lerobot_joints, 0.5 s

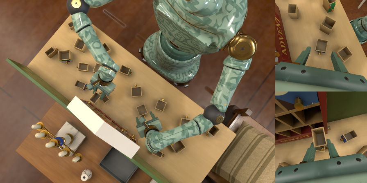R joints 103 34 -104 104 75 -80 104, 608 -139 118, 57 1 -82, 0 -100 -1, 35. L joints 73 24 -54 68 131 -118 -43, 555 111 86, -28 -49 -83, -87 50 0, 65. Torso joints 255. Base. Camera 569 84 1335, -8 -6 -100, -62 79 0
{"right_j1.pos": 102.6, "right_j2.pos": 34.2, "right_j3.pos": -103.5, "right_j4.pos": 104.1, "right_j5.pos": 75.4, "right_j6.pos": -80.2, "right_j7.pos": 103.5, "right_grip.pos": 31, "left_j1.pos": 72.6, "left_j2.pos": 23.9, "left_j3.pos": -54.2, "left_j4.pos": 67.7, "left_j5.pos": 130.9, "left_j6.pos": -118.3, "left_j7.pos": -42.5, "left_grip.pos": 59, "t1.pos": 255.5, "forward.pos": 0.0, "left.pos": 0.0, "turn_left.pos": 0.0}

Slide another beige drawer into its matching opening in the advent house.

{"right_j1.pos": 102.5, "right_j2.pos": 33.6, "right_j3.pos": -103.4, "right_j4.pos": 102.2, "right_j5.pos": 76.1, "right_j6.pos": -79.8, "right_j7.pos": 102.0, "right_grip.pos": 22, "left_j1.pos": 71.7, "left_j2.pos": 23.6, "left_j3.pos": -54.2, "left_j4.pos": 67.7, "left_j5.pos": 129.6, "left_j6.pos": -117.6, "left_j7.pos": -43.3, "left_grip.pos": 59, "t1.pos": 255.5, "forward.pos": -0.1, "left.pos": 0.0, "turn_left.pos": 0.0}
